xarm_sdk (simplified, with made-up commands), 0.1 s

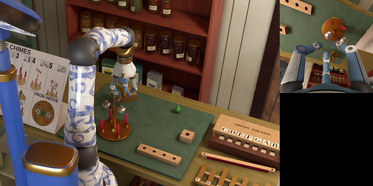R 463 -46 221, 0 -1 -100, 41 91 -1, 25, tips 0 -20 146, 18 10 146, -18 10 146. Base. Camera -922 -375 1246, 80 15 -59, 21 -98 4
arm.set_servo_cartesian([462.8, -45.6, 220.8, -179.6, 0.2, 155.8])
arm.set_gripper_position(150)
arm.move_thumb(0.0, -20.3, 146.4)
arm.move_index(18.2, 10.2, 146.1)
arm.move_middle(-17.8, 10.1, 146.5)
base.move(0.0, 0.0, 0.0)

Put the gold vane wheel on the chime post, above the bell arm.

arm.set_servo_cartesian([505.7, -43.9, 222.8, -179.5, 0.2, 156.3])
arm.set_gripper_position(154)
arm.move_thumb(0.0, -21.2, 146.3)
arm.move_index(18.4, 10.6, 146.1)
arm.move_middle(-18.5, 10.4, 146.7)
base.move(-0.1, 0.0, 0.0)
